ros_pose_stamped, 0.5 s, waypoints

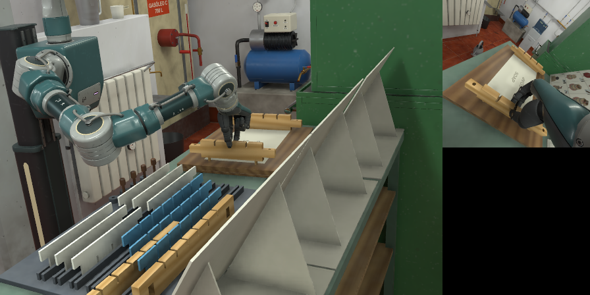R 562 -47 86, -2 2 -100, 7 100 2, 9, tips 15 36 124, 23 60 125, 6 60 125, -10 43 56, -22 42 51. Base. Camera 939 -1341 551, -28 90 -34, 96 27 -7
pose: {position: {x: 0.5622, y: -0.0467, z: 0.0860}, orientation: {x: -0.034, y: -0.999, z: -0.011, w: 0.012}}
gripper: {position: 0.0089}
thumb: {thumb_x: 0.0147, thumb_y: 0.0361, thumb_z: 0.1238}
index: {index_x: 0.0230, index_y: 0.0601, index_z: 0.1253}
middle: {middle_x: 0.0059, middle_y: 0.0598, middle_z: 0.1247}
ring: {ring_x: -0.0105, ring_y: 0.0430, ring_z: 0.0557}
little: {little_x: -0.0220, little_y: 0.0416, little_z: 0.0507}
base: {forward: 0.0000, left: 0.0000, turn_left: 0.000}

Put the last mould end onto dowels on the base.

pose: {position: {x: 0.5627, y: -0.0466, z: 0.0751}, orientation: {x: -0.035, y: -0.999, z: -0.011, w: 0.012}}
gripper: {position: 0.0000}
thumb: {thumb_x: 0.0170, thumb_y: 0.0609, thumb_z: 0.1129}
index: {index_x: 0.0218, index_y: 0.0465, index_z: 0.1196}
middle: {middle_x: 0.0054, middle_y: 0.0477, middle_z: 0.1187}
ring: {ring_x: -0.0107, ring_y: 0.0433, ring_z: 0.0553}
little: {little_x: -0.0213, little_y: 0.0408, little_z: 0.0513}
base: {forward: 0.0000, left: 0.0001, turn_left: 0.000}
